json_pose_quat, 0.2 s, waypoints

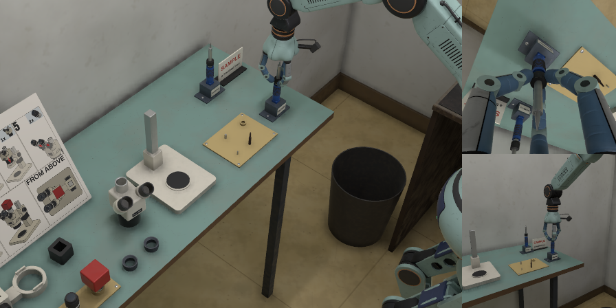R 583 -112 922, 1 0 -100, 14 99 0, 16, tips 0 -17 146, 14 9 147, -13 8 146. Camera 82 1291 2156, 28 -63 -72, -90 -44 3
{"arm": {"position": [0.583, -0.112, 0.922], "rotation": [0.003, 0.072, 0.997, 0.002], "gripper": 0.016, "thumb": [0.000, -0.017, 0.146], "index": [0.014, 0.009, 0.147], "middle": [-0.013, 0.008, 0.146]}}

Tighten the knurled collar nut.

{"arm": {"position": [0.583, -0.112, 0.923], "rotation": [0.000, 0.235, 0.972, 0.004], "gripper": 0.001, "thumb": [0.000, -0.007, 0.142], "index": [0.002, 0.001, 0.140], "middle": [-0.003, 0.002, 0.140]}}
